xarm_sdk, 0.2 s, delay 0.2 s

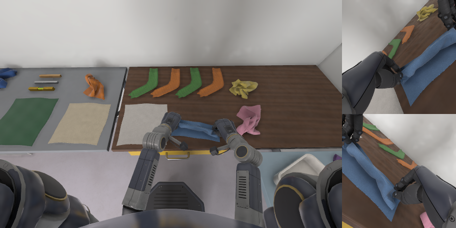R 413 -223 838, 35 5 -94, 93 14 35, 0, tips 16 39 125, 22 51 126, 6 51 126, -13 47 122, -28 49 109. L 443 -30 838, 32 -14 -94, -85 40 -35, 0, tips 18 -54 121, 17 -63 126, 4 -40 121, -13 -47 122, -28 -50 109. Base. Head 0 57. Camera 101 -1 1470, 54 0 -84, 0 -100 0
right.set_servo_cartesian([412.6, -222.5, 838.2, 159.5, 0.2, 98.6])
right.set_gripper_position(0)
right.move_thumb(16.2, 39.3, 125.2)
right.move_index(21.6, 51.0, 125.9)
right.move_middle(6.3, 50.7, 125.7)
right.move_ring(-12.5, 46.7, 122.1)
right.move_little(-27.6, 49.0, 109.3)
left.set_servo_cartesian([442.7, -29.8, 837.9, -159.7, 0.6, -115.1])
left.set_gripper_position(0)
left.move_thumb(17.6, -53.7, 120.7)
left.move_index(17.4, -62.6, 126.3)
left.move_middle(4.5, -40.0, 120.7)
left.move_ring(-12.5, -47.1, 122.0)
left.move_little(-27.6, -49.6, 109.3)
base.move(0.0, 0.0, 0.0)
head.move(-0.1, 57.4)

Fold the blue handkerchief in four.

right.set_servo_cartesian([427.8, -224.0, 852.5, 157.0, 2.1, 98.5])
right.move_thumb(21.3, 81.8, 100.8)
right.move_index(18.5, 26.6, 113.7)
right.move_middle(4.8, 37.8, 119.3)
right.move_ring(-12.5, 46.6, 122.1)
right.move_little(-27.8, 49.3, 109.3)
left.set_servo_cartesian([456.0, -31.6, 852.0, -157.4, 2.3, -114.6])
left.move_thumb(20.8, -79.7, 102.5)
left.move_index(20.1, -36.0, 115.8)
left.move_middle(4.8, -38.9, 119.4)
left.move_little(-27.1, -50.2, 109.3)
base.move(-0.2, 0.2, 0.0)
